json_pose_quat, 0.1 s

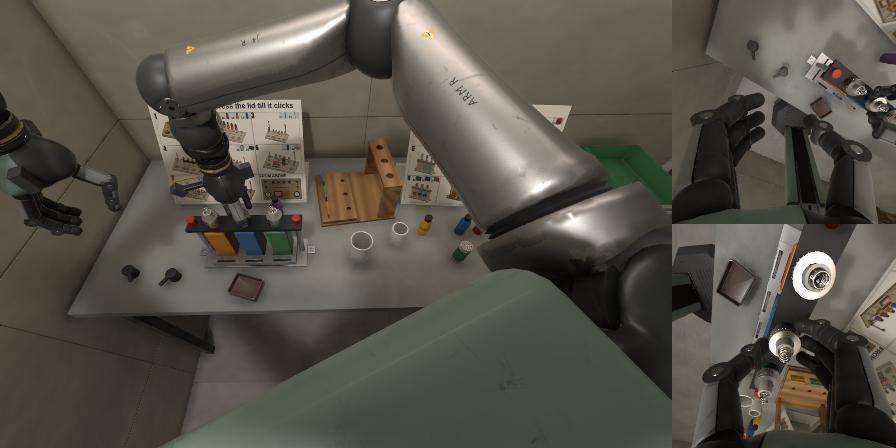R 549 9 175, -1 -1 -100, 100 1 -1, 33, tips 0 -25 145, 23 21 146, 0 26 147, -23 21 146. L 557 230 301, 0 0 -100, 7 -100 0, 44, tips 0 32 145, 23 -30 147, 0 -30 147, -23 -30 147. Base. Head -26 55. Camera 121 -30 667, 51 -25 -82, -43 -90 0
{"right": {"position": [0.549, 0.009, 0.175], "rotation": [0.001, -0.705, -0.709, 0.005], "gripper": 0.033, "thumb": [0.000, -0.025, 0.145], "index": [0.023, 0.021, 0.146], "middle": [0.000, 0.026, 0.147], "ring": [-0.023, 0.021, 0.146]}, "left": {"position": [0.557, 0.230, 0.301], "rotation": [0.002, 0.999, 0.036, 0.002], "gripper": 0.044, "thumb": [0.000, 0.032, 0.145], "index": [0.023, -0.030, 0.147], "middle": [0.000, -0.030, 0.147], "ring": [-0.023, -0.030, 0.147]}, "base": [0.000, 0.000, 0.000], "head": [-0.446, 0.959]}

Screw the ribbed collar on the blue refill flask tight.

{"right": {"gripper": 0.036, "thumb": [0.000, -0.026, 0.145], "index": [0.023, 0.022, 0.146], "middle": [0.000, 0.028, 0.147], "ring": [-0.023, 0.023, 0.146]}, "left": {"position": [0.557, 0.231, 0.301], "thumb": [0.000, 0.031, 0.145], "middle": [0.000, -0.031, 0.147], "ring": [-0.023, -0.029, 0.147]}}
